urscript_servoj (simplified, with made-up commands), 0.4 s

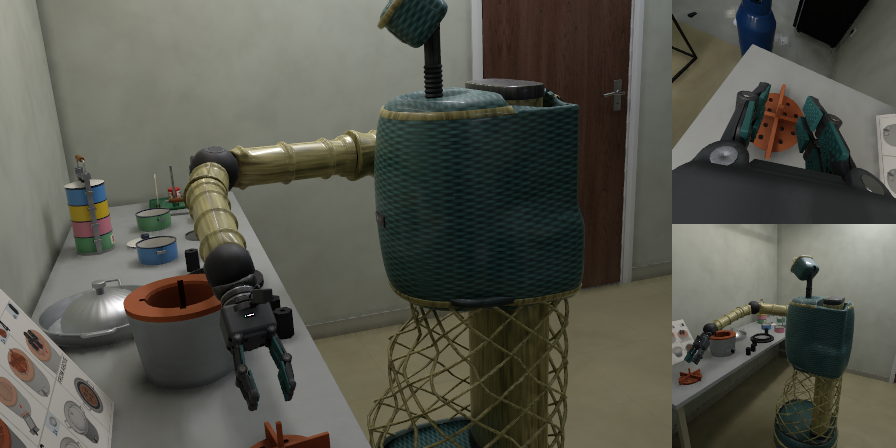R joints 95 -11 79 81 108 28 -14, 577 564 117, -11 78 -62, 99 13 0, 45. Torso joints 540. Base. Camera 686 1503 639, -23 -93 -27, -96 26 -8
servoj([1.6549, -0.1890, 1.3858, 1.4155, 1.8862, 0.4905, -0.2506])
rq_move(152)
set_torso([0.540])
set_base([0.000, 0.000, 0.0000])

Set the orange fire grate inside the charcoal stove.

servoj([1.6024, -0.2542, 1.3658, 1.3362, 1.8692, 0.4766, -0.2721])
set_base([0.000, 0.000, -0.0001])
